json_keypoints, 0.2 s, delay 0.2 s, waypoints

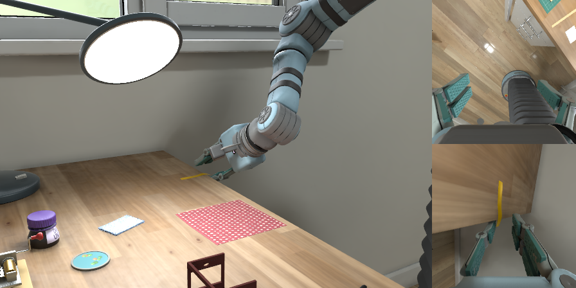R 7 -623 9, -47 -69 -56, -32 -46 83, 32. L 553 212 236, 0 0 -100, 0 -100 0, 120. Camera 873 -375 287, -94 -26 -24, -26 96 0
{"right": {"points": [63.2, -541.0, 76.0, 15.7, -611.2, -12.8, -1.0, -635.4, 30.6]}, "left": {"points": [553.0, 211.9, 356.2, 552.8, 142.0, 236.2, 552.8, 282.0, 236.3]}}

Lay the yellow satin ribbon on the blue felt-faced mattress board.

{"right": {"points": [64.5, -541.2, 77.3, 10.6, -618.7, 2.6, 4.3, -627.8, 19.2]}, "left": {"points": [553.7, 211.6, 355.6, 553.5, 141.7, 235.6, 553.5, 281.7, 235.6]}}
